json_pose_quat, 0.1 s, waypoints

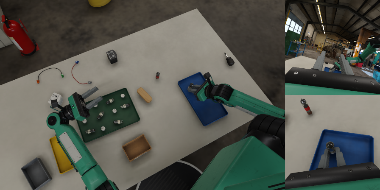R 382 -458 20, 68 -1 -74, -1 -100 0, 18. L 633 -45 248, -30 -88 36, -92 37 14, 41. Camera 276 107 1067, 24 -31 -92, -74 -67 3
{"right": {"position": [0.382, -0.458, 0.020], "rotation": [0.003, 0.932, -0.005, 0.362], "gripper": 0.018}, "left": {"position": [0.633, -0.045, 0.248], "rotation": [0.703, 0.364, -0.435, 0.428], "gripper": 0.041}}

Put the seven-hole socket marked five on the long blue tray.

{"right": {"position": [0.383, -0.458, 0.020], "rotation": [-0.001, 0.932, -0.005, 0.363], "gripper": 0.033}}
